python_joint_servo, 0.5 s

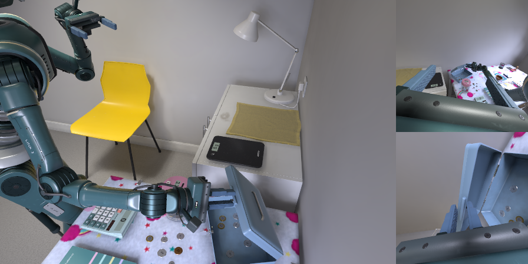R joints 4 29 46 77 -107 43 15, 476 -656 195, 95 -19 -25, -29 -25 -92, 22. L joints 49 11 -25 142 -123 81 14, 334 -36 523, 37 -92 -16, -93 -36 -7, 110. Torso joints 442. Camera 140 -1072 757, 41 73 -55, 87 -49 0
right.servo_j([0.066, 0.507, 0.804, 1.339, -1.870, 0.758, 0.269])
right.gripper.move(0.022)
left.servo_j([0.850, 0.188, -0.431, 2.479, -2.142, 1.409, 0.251])
left.gripper.move(0.110)
torso.move(0.442)

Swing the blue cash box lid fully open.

right.servo_j([0.121, 0.496, 0.787, 1.347, -2.020, 0.712, 0.513])
right.gripper.move(0.026)
left.servo_j([0.850, 0.188, -0.429, 2.480, -2.140, 1.409, 0.251])
